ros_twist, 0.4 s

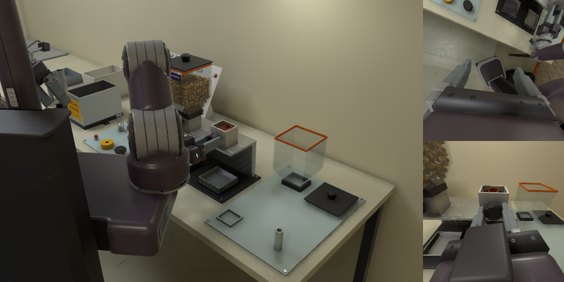R 457 -252 177, 78 -62 -1, -61 -76 22, 39. L 368 191 338, 17 -40 -90, -49 -83 27, 94. Base. Camera -637 -394 792, 87 11 -49, 12 -99 -2

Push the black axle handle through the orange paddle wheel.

right_twist: {linear: {x: 0.000, y: 0.001, z: -0.001}, angular: {x: 0.00, y: 0.00, z: 0.01}}
right_gripper: {position: 0.050}
left_twist: {linear: {x: 0.000, y: 0.000, z: 0.000}, angular: {x: 0.00, y: 0.00, z: 0.00}}
left_gripper: {position: 0.094}
cmd_vel: {linear: {x: 0.000, y: 0.000}, angular: {z: 0.000}}
